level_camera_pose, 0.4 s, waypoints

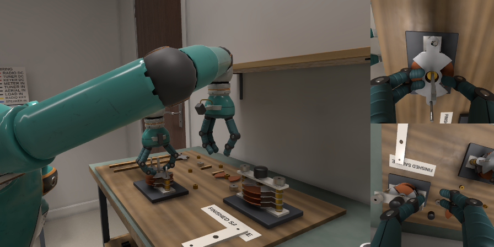R 87 179 707, 0 100 0, -71 -1 71, 29, tips 0 -23 145, 12 22 146, -12 22 147. L -94 274 814, 3 100 3, 88 -4 47, 27, tips 0 24 129, 12 -21 131, -12 -20 131. Base. Camera 346, -1 15 99, 100 4 0
R522545427500600500429499571029t500500500i500500500m500500500 L477569454503600503588496547027t500500500i500500500m500500500 B500500500

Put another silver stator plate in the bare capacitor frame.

L477570454503600503588496547012t500495498i500504498m500503499
